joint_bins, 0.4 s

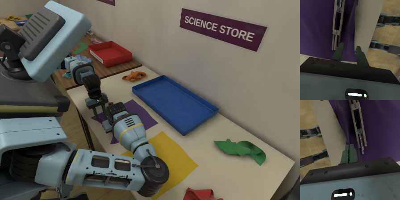R joints 92 40 -77 127 70 -78 -3, 387 -73 28, 3 35 -94, 100 -8 1, 2. L joints 112 34 -93 124 81 -76 -5, 386 61 46, -2 -21 -98, -100 9 0, 37. Torso joints 361. Base. Camera 125 -643 714, 53 58 -62, 75 -66 2

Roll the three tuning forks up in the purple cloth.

128 128 128 128 128 128 128 7 122 126 137 123 130 142 123 143 128 128 128 128
